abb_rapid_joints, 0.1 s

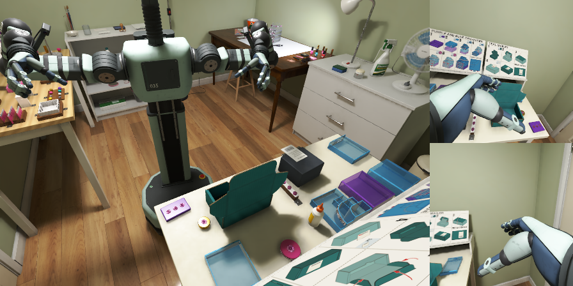R joints 151 86 78 125 58 2 -6, 466 -277 435, 51 68 -53, 86 -40 32, 81, tips 13 -10 103, 18 89 104, 3 90 105, -11 90 102. L joints 163 100 70 138 68 -6 9, 406 268 361, 39 -80 -47, -90 -43 -2, 81, tips 13 10 103, 18 -89 104, 3 -89 105, -11 -90 102. Torso joints 741. Base. Camera 1059 -20 670, -75 20 -63, 26 97 0
T_ROB_R: MoveAbsJ [151.3,86.3,77.8,125.2,57.7,1.6,-6.1], vmax, fine, tool0;
T_ROB_R: g_MoveTo 80.6;
T_ROB_R: Set_thumb [12.5,-10.3,103.3];
T_ROB_R: Set_index [17.8,89.0,104.3];
T_ROB_R: Set_middle [3.3,89.6,105.3];
T_ROB_R: Set_ring [-10.6,89.9,102.2];
T_ROB_L: MoveAbsJ [163.2,100.4,69.9,138.5,67.8,-6.3,9.2], vmax, fine, tool0;
T_ROB_L: g_MoveTo 80.6;
T_ROB_L: Set_thumb [12.6,10.3,103.3];
T_ROB_L: Set_index [17.7,-89.0,104.3];
T_ROB_L: Set_middle [3.4,-89.5,105.3];
T_ROB_L: Set_ring [-10.6,-90.1,102.1];
Set_torso [740.6];
Set_base [0.0,0.0,0.0];

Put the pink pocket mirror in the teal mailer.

T_ROB_L: MoveAbsJ [163.2,100.5,69.9,138.4,67.8,-6.4,9.1], vmax, fine, tool0;
Set_base [49.7,1.6,1.1];
